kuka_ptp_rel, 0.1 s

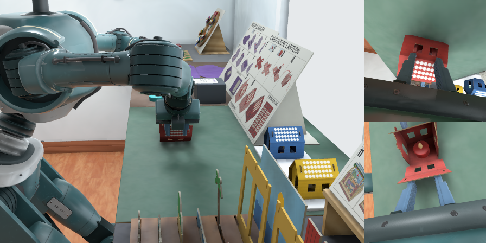R joints 101 38 -114 122 -83 31 -13, 360 11 57, 1 65 -76, 100 -1 0, 35. L joints 67 69 -74 125 104 -59 -42, 362 149 57, 0 -62 -79, 100 1 0, 35. Torso joints 297. Base. Camera 295 -1165 462, 7 95 -31, 100 -7 0

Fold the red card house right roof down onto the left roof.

R: PTP_REL {A1 1.16, A2 -2.09, A3 -0.37, A4 -0.67, A5 0.26, A6 -0.73, A7 1.56}
